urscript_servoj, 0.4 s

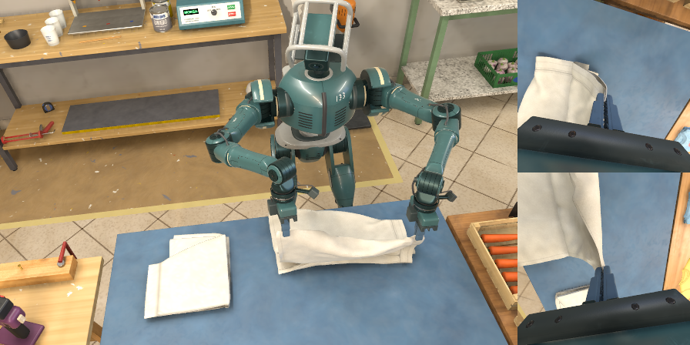R joints 100 31 -78 70 -97 98 121, 603 -205 252, 25 0 -97, 96 11 25, 2. L joints 105 28 -105 64 -79 83 122, 612 204 164, 13 0 -99, 99 -3 13, 3. Torso joints 327. Base. Camera 1363 -295 1289, -70 2 -72, 10 99 -6
servoj([1.7500, 0.5388, -1.3669, 1.2145, -1.6910, 1.7079, 2.1187]) # right
rq_move(250) # right
servoj([1.8323, 0.4854, -1.8314, 1.1117, -1.3772, 1.4425, 2.1375]) # left
rq_move(247) # left
set_torso([0.327])
set_base([0.000, 0.000, 0.0000])

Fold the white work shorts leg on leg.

servoj([1.7512, 0.5341, -1.3660, 1.2031, -1.6968, 1.6984, 2.1181]) # right
rq_move(253) # right
servoj([1.8296, 0.4796, -1.8311, 1.1003, -1.3808, 1.4379, 2.1335]) # left
rq_move(245) # left
